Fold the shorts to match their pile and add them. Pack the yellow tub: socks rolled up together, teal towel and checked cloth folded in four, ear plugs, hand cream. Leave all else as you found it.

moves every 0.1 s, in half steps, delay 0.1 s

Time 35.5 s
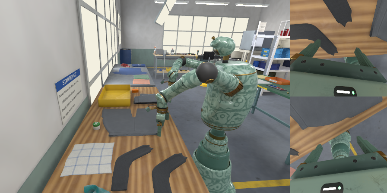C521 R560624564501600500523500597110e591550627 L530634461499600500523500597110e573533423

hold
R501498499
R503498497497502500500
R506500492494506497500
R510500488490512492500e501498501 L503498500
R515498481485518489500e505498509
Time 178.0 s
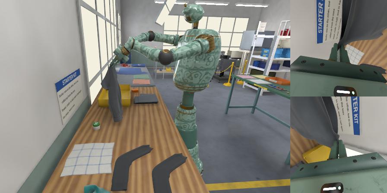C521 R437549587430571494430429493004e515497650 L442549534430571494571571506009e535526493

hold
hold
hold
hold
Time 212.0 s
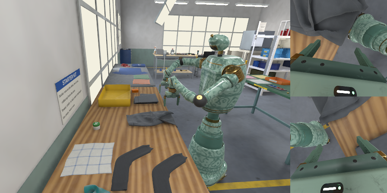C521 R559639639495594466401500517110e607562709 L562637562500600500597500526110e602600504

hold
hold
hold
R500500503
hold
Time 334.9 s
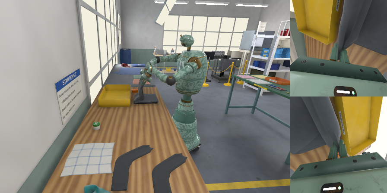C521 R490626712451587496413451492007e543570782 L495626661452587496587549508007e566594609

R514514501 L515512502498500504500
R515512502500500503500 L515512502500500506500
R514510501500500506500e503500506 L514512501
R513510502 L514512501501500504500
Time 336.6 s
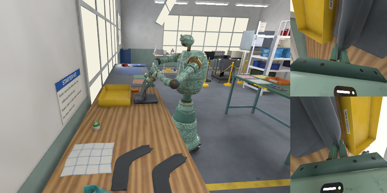C521 R499636713443582495418443493007e545576785 L504635662443582495582557508007e574601605

R513510502498500504500 L511510501500500506500
R514512501500500506500 L514512501498500507500
R514512501500500506500 L514510501498500507500
R514512501500500506500 L515512502500500506500
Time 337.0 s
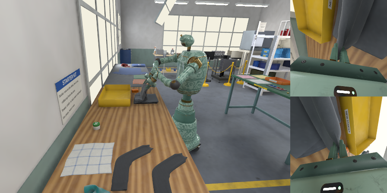C521 R501637713441580495420441493007e546577786 L506637662441580494580559508007e575603604

R513512502500500506500 L515514502500500506500
R515512502500500506500 L514514501500500506500
R515514502500500506500 L516514499500500506500
R515516502500500506500 L517514501501500507500
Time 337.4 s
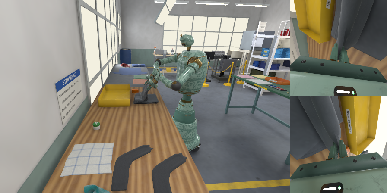C521 R504640713438578494422437493007e547580786 L509640663438578494578563507007e578605603

R517514501500500506500 L515514502501500507500
R517514501500500506500 L515514502498500507500
R515514502498500507500 L517514501498500507500
R517516501498500507500 L518516502500500506500
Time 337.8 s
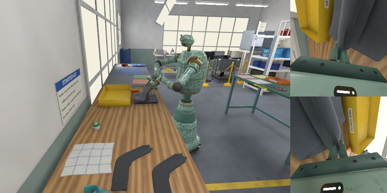C521 R508644714434575494425434493007e548583787 L512644663434575494575566507007e581607602

R518518502500500506500 L517516501501500507500
R518516502500500506500 L518516499500500508500
R518516502498500507500 L520516501498502507500
R517516501500500508500 L518516502498500507500
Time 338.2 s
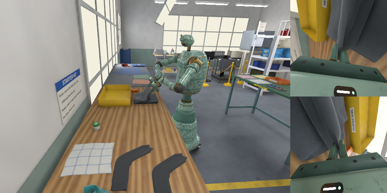C521 R511647714431572494428431494007e550587787 L516648663430571494571570507007e585610601

R518518502501500507500e504514496 L518516502500500508500
R518516502500500506500 L518516502500500508500
R518516499498500507500 L517516501500500506500
R517516501500502508500 L517516501500500506500
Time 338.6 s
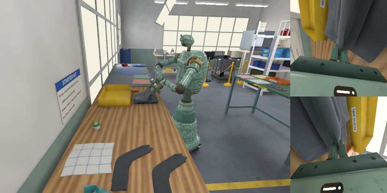C521 R515651714427568493432427494007e552591787 L520651663427568493567574506007e589612601

R517514501500500508500 L518514502500500508500
R518514502500500506500 L518514502500500508500
R517514504500500506500 L517514501498500507500
R515514502500500506500 L516514499500500506500
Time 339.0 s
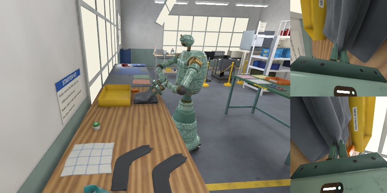C521 R519654715424564493436423494007e554595787 L523655664423564493563577506007e592614601

R514514501498500507500 L514514501501500507500
R517514501500500506500 L515514502500500506500
R515512502500500506500 L515512502500500506500
R514512501500500506500 L515510502498500507500
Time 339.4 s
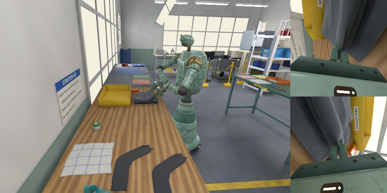C521 R522658715421561493439421495007e556599786 L526658664421560493560580506007e595616600

R514512501500500506500 L515512502500500506500
R514512501500500506500 L514512501500500506500
R513512502500500506500 L513512499500500506500
R508506500
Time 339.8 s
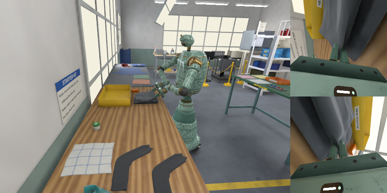C521 R525660715418557493443418495007e559603786 L529661664418557492557582505007e597618601

L503502500
R500500500
Re494496497
hold
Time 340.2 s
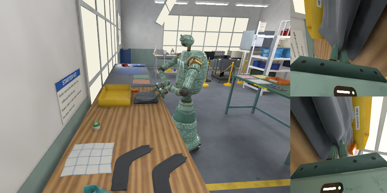C521 R526661715418556493444417495007e559604786 L530662664417556492555583505007e598618601

hold
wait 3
R499500501
hold
L500500500
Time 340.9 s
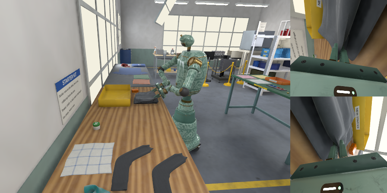C521 R526661715418556493444417495007e559603785 L530662664417556493556583505007e598618601

hold
R500500500
R503502500500500503500 L503500500500500503500
R507504502498500504500 L508502500498500504500
R511504501500500506500 L511504501500500506500
